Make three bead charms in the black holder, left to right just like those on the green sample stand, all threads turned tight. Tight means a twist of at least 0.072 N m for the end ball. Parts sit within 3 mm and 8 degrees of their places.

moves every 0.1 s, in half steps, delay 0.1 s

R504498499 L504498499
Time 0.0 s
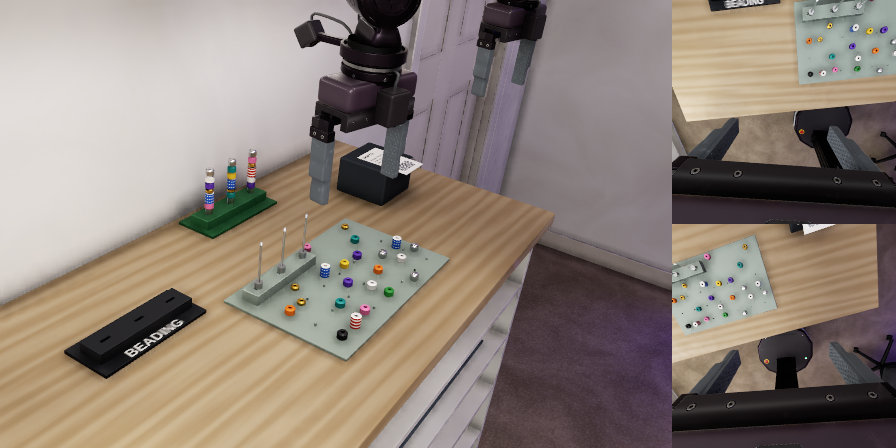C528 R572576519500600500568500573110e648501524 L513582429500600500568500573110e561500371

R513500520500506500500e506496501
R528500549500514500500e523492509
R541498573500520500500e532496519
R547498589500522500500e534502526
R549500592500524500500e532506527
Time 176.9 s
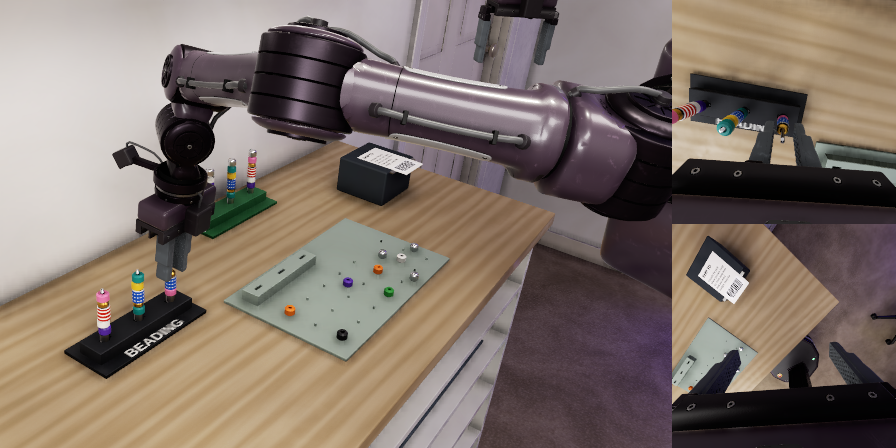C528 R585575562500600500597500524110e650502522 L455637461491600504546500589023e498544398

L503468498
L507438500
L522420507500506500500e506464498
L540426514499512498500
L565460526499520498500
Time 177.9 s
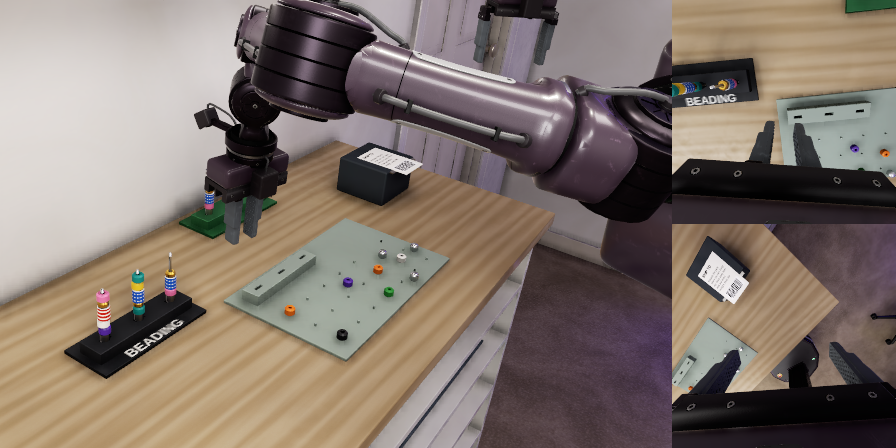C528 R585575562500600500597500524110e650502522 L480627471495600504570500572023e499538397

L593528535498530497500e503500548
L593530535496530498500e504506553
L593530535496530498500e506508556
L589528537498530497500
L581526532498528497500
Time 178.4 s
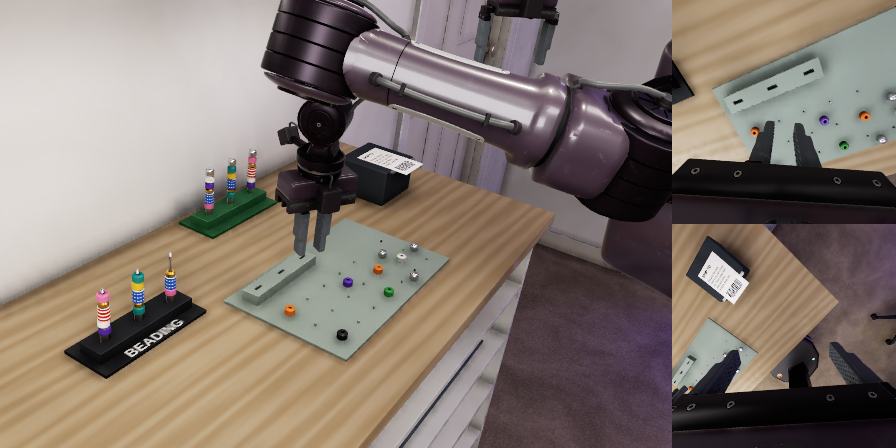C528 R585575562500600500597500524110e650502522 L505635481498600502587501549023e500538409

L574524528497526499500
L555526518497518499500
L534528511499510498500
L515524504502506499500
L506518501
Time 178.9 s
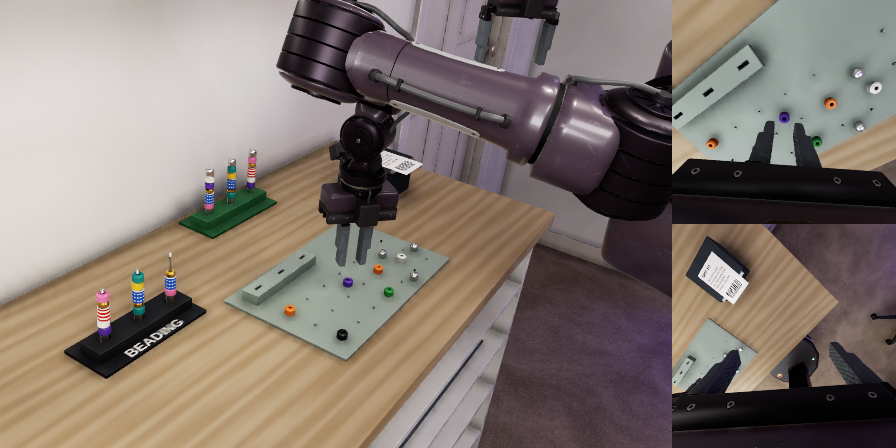C528 R586575563500600500597500524110e650502522 L520643487500600500595500532023e503542422

L503508498500500500500
L501502497
hold
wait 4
L501498497
hold
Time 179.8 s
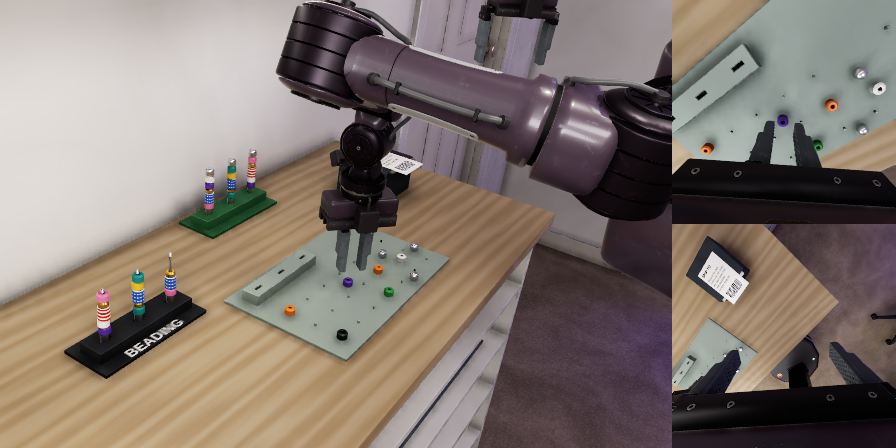C528 R585575562500600500597500524110e650502522 L520645487500600500595500532023e503544423

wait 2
L501520497
L499538498e503514512
L499534498
L499520498
L502510496
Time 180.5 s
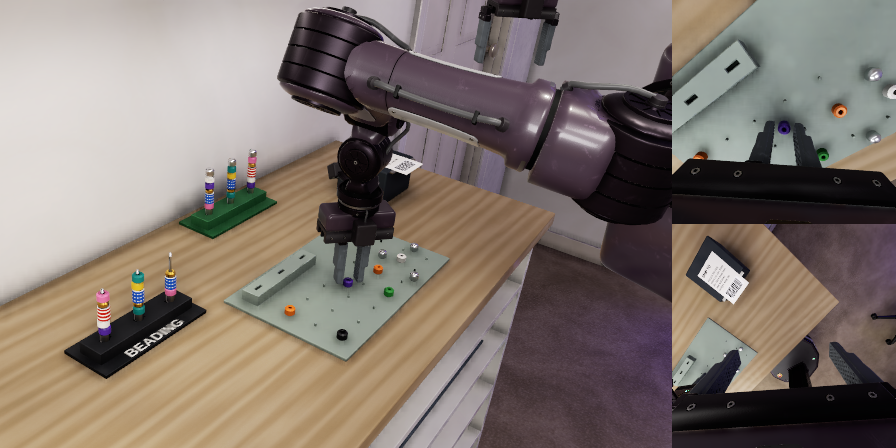C528 R585576562500600500597500524110e650503522 L520651487500600500595500532023e504546424

hold
hold
L502500499
L502500499500500500477
hold
hold
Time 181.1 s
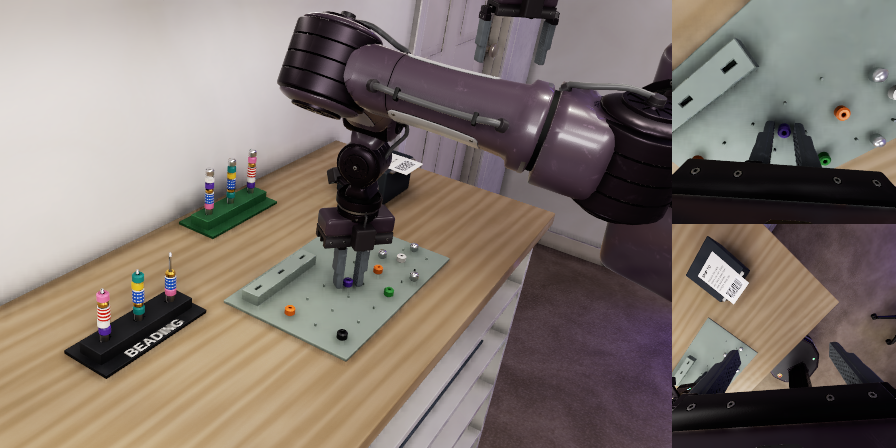C528 R585575562500600500597500524110e650503522 L520653487500600500595500532023e504547424

hold
hold
hold
hold
hold
L498468497
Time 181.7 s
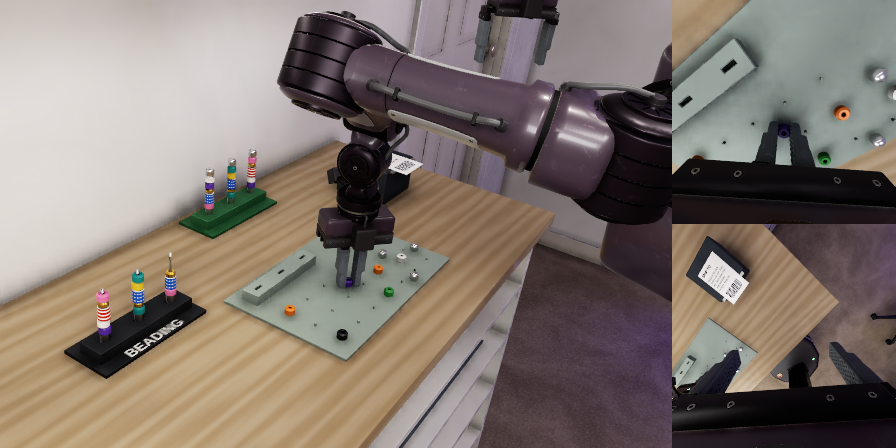C528 R585575562500600500597500524110e650503522 L520653487500600500595500532014e503547424

L488438493500496500500
L459434482500486500500
L431448469500476500500
L415458463500470500500e491482453
L410464459500468500500e493486457
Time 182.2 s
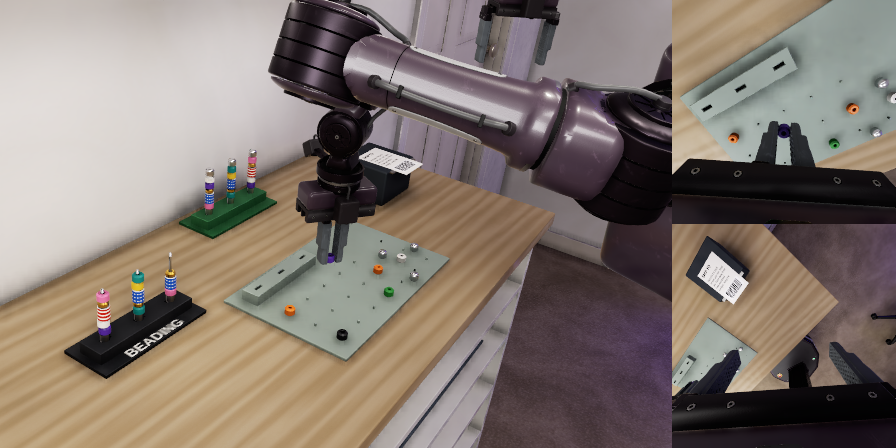C528 R586575562500600500597500524110e650503522 L509639483500600500590500544014e501542416

L409466460500468500500e495488460
L410466462500470500500
L411464460498470501500
L411464460498470501500
L412464462500470500500
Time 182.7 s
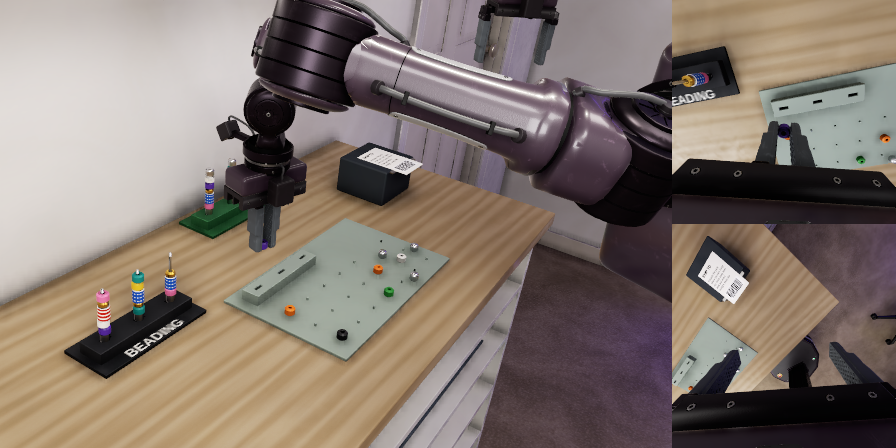C528 R585575562500600500597500524110e650503522 L483630472500600500573500569014e500538403

L412466462501468502500
L416468464499470503500
L425470466498474501500e503490519
L441474472498478501500
L456482481501484502500
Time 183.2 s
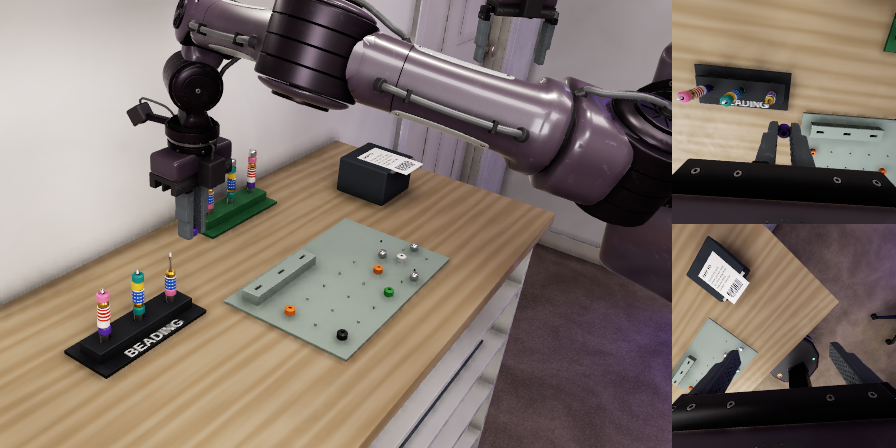C528 R585575562500600500597500524110e650503522 L459621462500600500551500586014e500537401

L476496489501492502500
L491506494498496501500
L498506497
hold
hold
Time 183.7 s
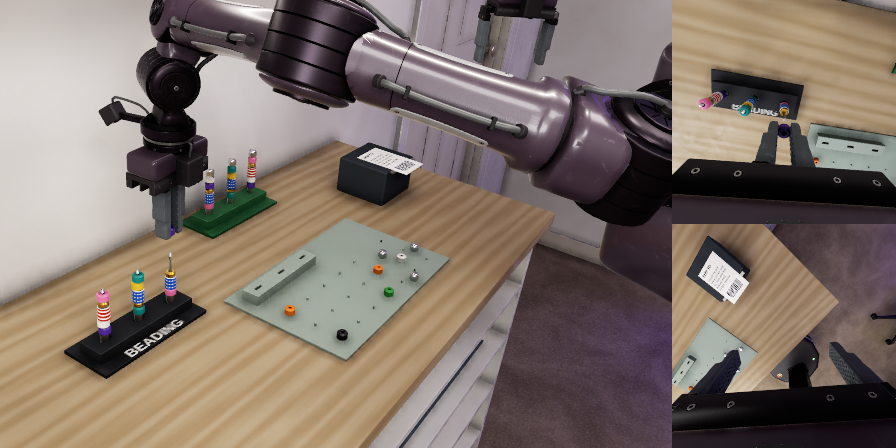C528 R585575562500600500597500524110e650503522 L454621460500600500546500589014e500537403

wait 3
L506496498
L507496500
hold
L504498499
hold
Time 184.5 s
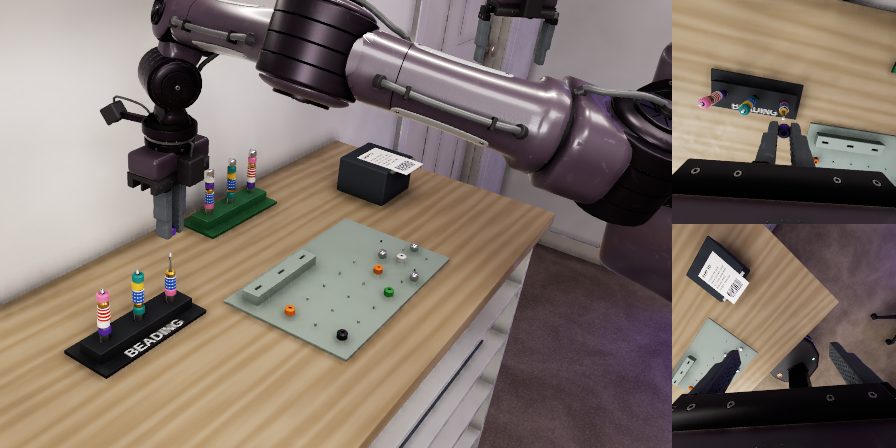C528 R585575562500600500597500524110e650503522 L454621460500600500546500589014e500537403

L503502498
L503518498
L503532498
L504534499
L504528499
L503530498
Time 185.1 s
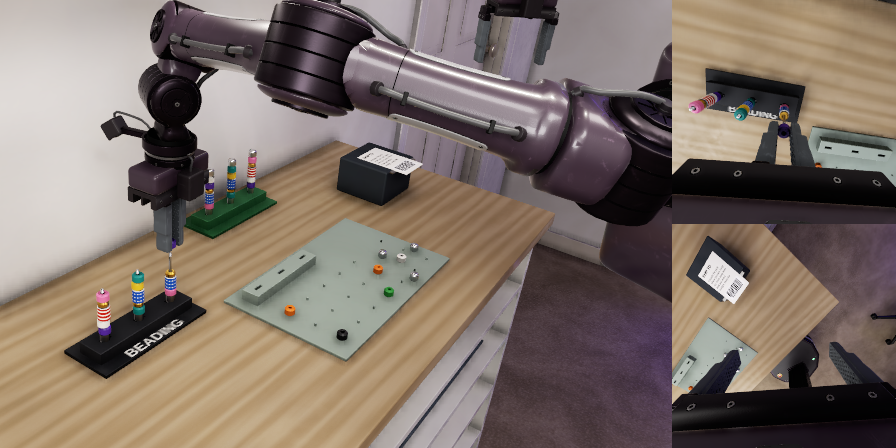C528 R585575562500600500597500524110e650503522 L454627460500600499546501589014e499540404

L503534498
L503528501
L504520499
hold
L503500498
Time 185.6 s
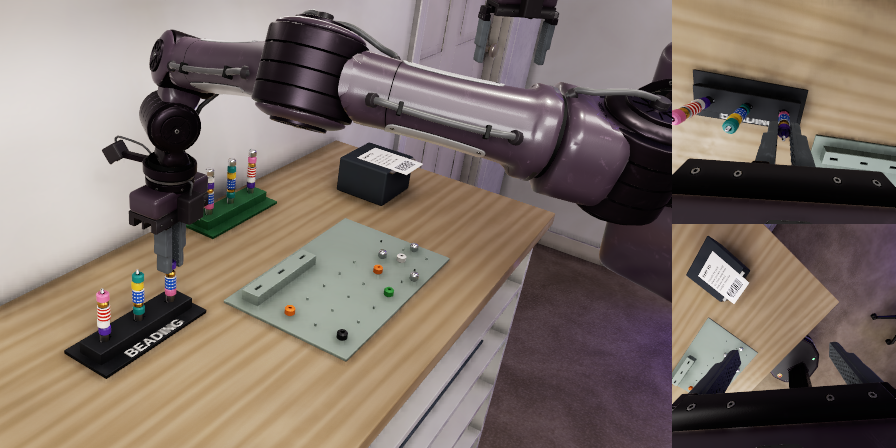C528 R585575562500600500597500524110e650503522 L454635460500600500546500589014e499544404

hold
hold
L504498499500500500510
L504498499500500500509
hold
hold
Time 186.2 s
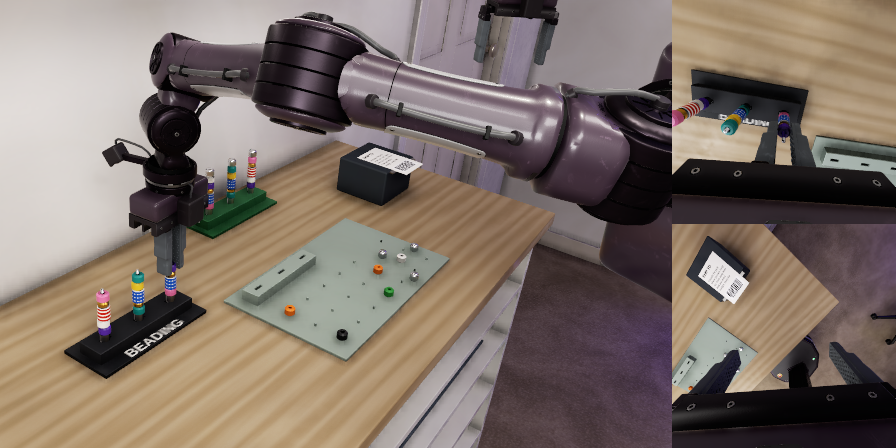C528 R585575562500600500597500524110e650503522 L454636460500600500546500589022e499544404

hold
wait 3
L503466498
L508438502500502500500e505472504
L535440517500518500500e507466503
L563458533500538500500
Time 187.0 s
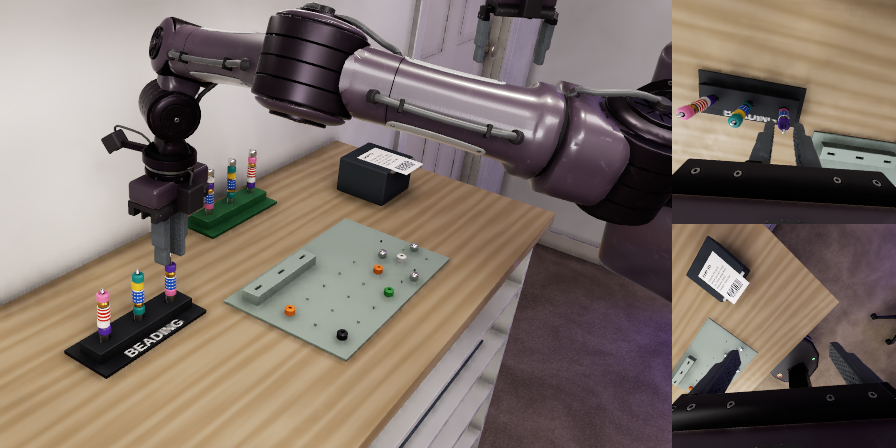C528 R585575562500600500597500524110e650503522 L455629460500600500546500589023e499541403

L581484542500550500500
L590508548500554500500
L591518550500554500500
L591518550500556500500e505494537
L593516549500556500500e508492541
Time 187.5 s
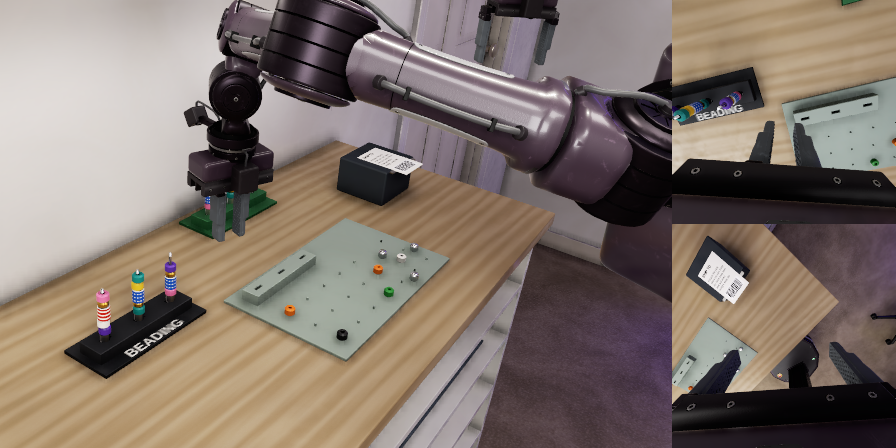C528 R585575562500600500597500524110e650503522 L475626472500600500580500559023e500537404

L591514547500556500500e509496547
L593516549500556500500e511498553
L593518549502556499500e513500556
L591518547501556497500e518502563
L590516548500556500500e522502565
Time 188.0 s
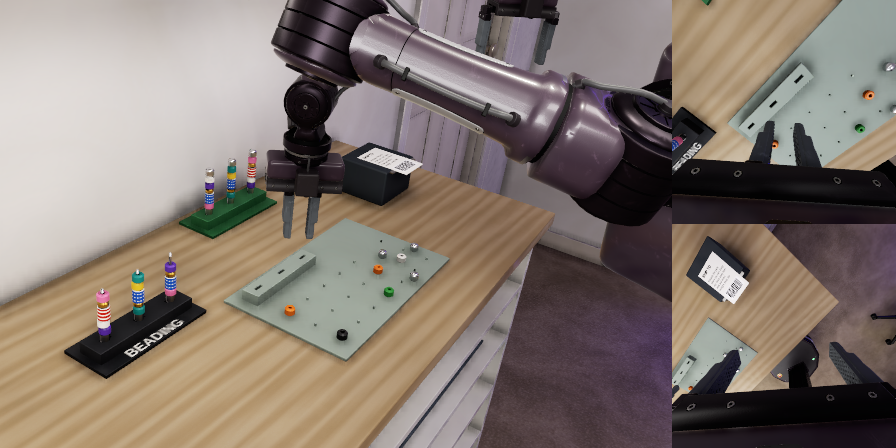C528 R585575562500600500597500524110e650503522 L501632486500600500600500509023e503535416

L591516550500556500500e527502569
L593518549500554500500e532504573
L591516547500556500500e535506570
L590516548502556499500e541504569
L582516544502552499500e543504565
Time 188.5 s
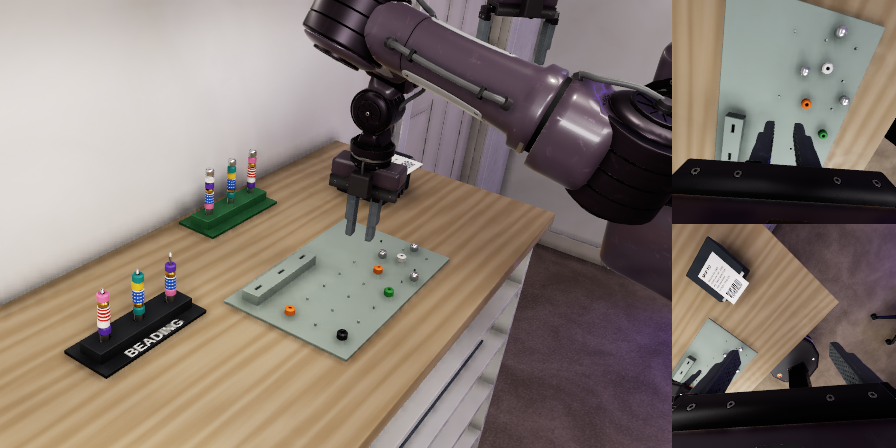C528 R585575563500600500597500524110e650503522 L526637500500600500590500456023e510536434

L574516539500546500500e544506559
L558520529500534500500
L537524519502522499500
L517520508502512499500
L504516499
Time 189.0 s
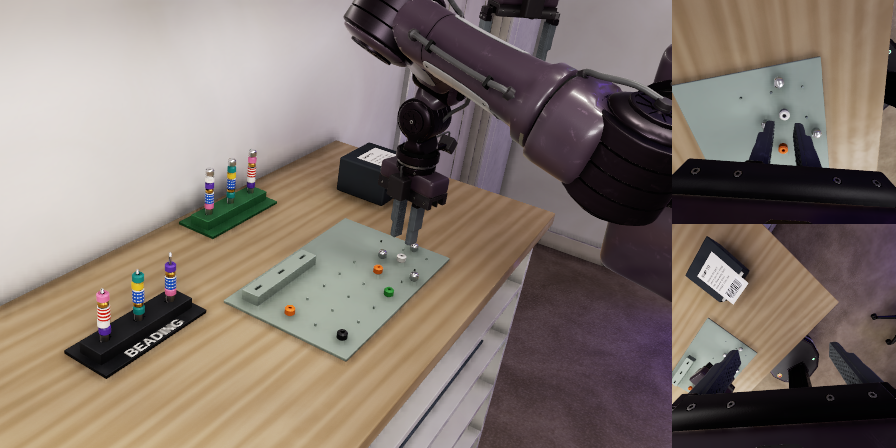C528 R586576563500600500597500524110e650503522 L544643510500600500567500426023e520538448

L501510497
hold
hold
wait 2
L498498497
L495498496
